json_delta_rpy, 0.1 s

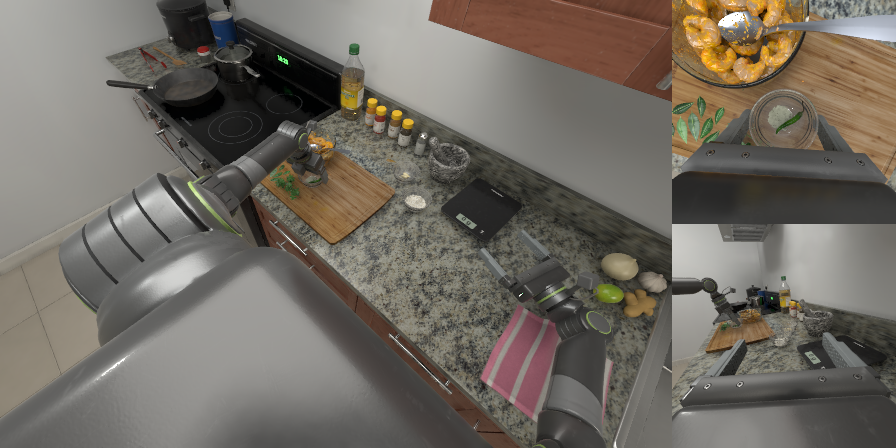R 627 26 1068, 35 94 0, 94 -35 0, 110. L 524 591 971, 33 9 -94, 27 -96 0, 90. Camera 108 55 1631, 41 42 -81, 71 -70 0

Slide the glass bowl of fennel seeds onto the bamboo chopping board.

{"right": {"position": {"x": -0.3, "y": 0.1, "z": 0.2}}, "left": {"position": {"x": -0.3, "y": 0.0, "z": -0.7}, "grip": 0.75}}
